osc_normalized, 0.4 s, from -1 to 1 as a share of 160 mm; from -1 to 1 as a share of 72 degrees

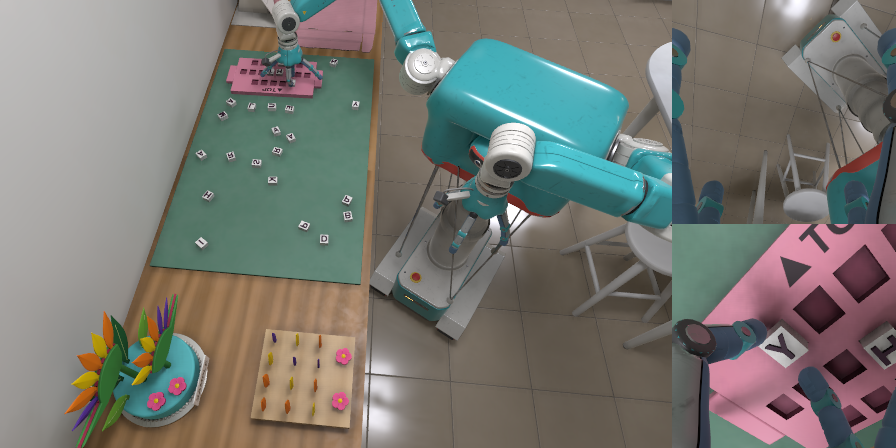R 98 -694 45, 1 1 -100, -85 -53 -1, 32, tips 0 -23 123, 94 0 110, 0 23 123, -94 0 110. L 417 34 271, 0 0 -100, 0 -100 0, 126, tips 0 73 123, 73 0 123, 0 -73 123, -73 0 123. Base. Camera 929 49 983, -42 -28 -86, -58 82 2

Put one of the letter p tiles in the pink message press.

[0.211, 0.274, 0.048, 0.000, 0.000, -0.039, 0.45, 0.000, 0.000, 0.000, 0.000, 0.000, 0.000, 0.000, 0.000, 0.000, 0.000, 0.000, 0.000, 0.000, 0.000, 0.000, 0.000, 0.000, 0.000, -1.00, 0.000, 0.000, 0.000, 0.000, 0.000, 0.000, 0.000, 0.000, 0.000, 0.000, 0.000, 0.000, 0.000, 0.000, 0.000]
